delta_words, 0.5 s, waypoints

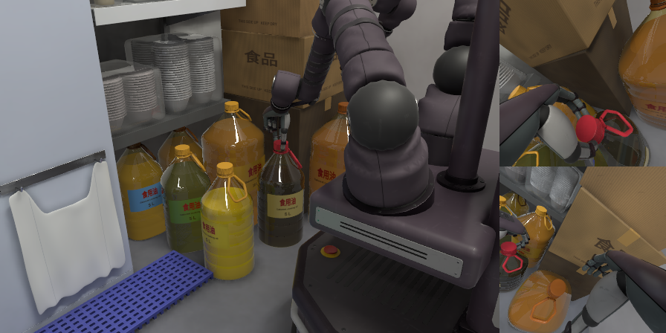R 355 352 1465, 0 100 0, -63 0 78, 114, tips 15 -24 137, 21 109 141, 4 109 141, -13 110 136, -28 111 118. L 89 553 1380, -1 100 -1, 17 0 -99, 41, tips 15 -11 139, 24 -67 141, 7 -67 140, -9 -36 58, -23 -36 52. Camera 912, -1 42 91, 100 2 0

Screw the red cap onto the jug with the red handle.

R right 0 tipaway 0t500500500 L right 3 down 1 near 1 cw 44 close 15t501491499i500504499m500505499r500500500
